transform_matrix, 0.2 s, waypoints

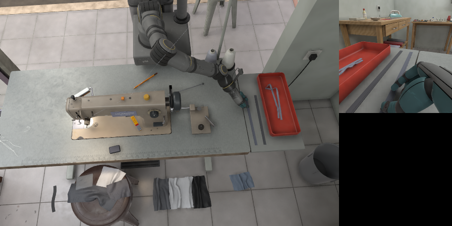R 411 445 772, 1 71 -71, 100 -1 1, 15, tips 13 21 105, 13 58 106, 5 37 62. Base. Camera 990 57 1942, -43 0 -91, 6 100 -2
matrix: -0.006 1.000 0.014 0.411 0.708 -0.005 0.706 0.445 0.706 0.014 -0.708 0.772; gripper: 0.015; thumb: 0.013 0.021 0.105; index: 0.013 0.058 0.106; middle: 0.005 0.037 0.062
base: 0.000 0.000 0.000

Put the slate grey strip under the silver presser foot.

matrix: -0.007 1.000 0.014 0.411 0.707 -0.005 0.707 0.445 0.707 0.014 -0.707 0.769; gripper: 0.014; thumb: 0.013 0.023 0.105; index: 0.013 0.057 0.106
